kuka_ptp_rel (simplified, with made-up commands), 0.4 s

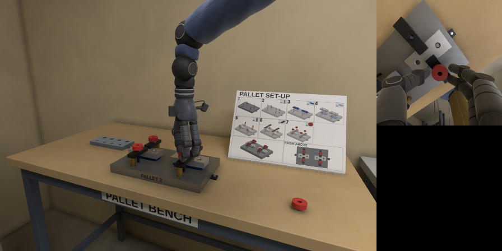R joints 99 73 -123 126 -68 -12 -70, 509 -459 961, 0 0 -100, -87 -50 0, 40, tips 0 -32 176, 15 31 178, -15 30 178. Torso joints 872. Base. Camera -187 -543 1239, 96 10 -26, 10 -99 1

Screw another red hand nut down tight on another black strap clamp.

PTP_REL {A1 -0.25, A2 0.03, A3 -0.19, A4 0.33, A5 0.33, A6 -0.74, A7 -41.39}
GRIP(31.5)
SET_thumb({thumb_x 0.0, thumb_y 3.4, thumb_z 0.1})
SET_index({index_x 0.0, index_y -4.1, index_z 0.0})
SET_middle({middle_x 0.0, middle_y -5.1, middle_z 0.1})
SET_torso({t1 2.3})
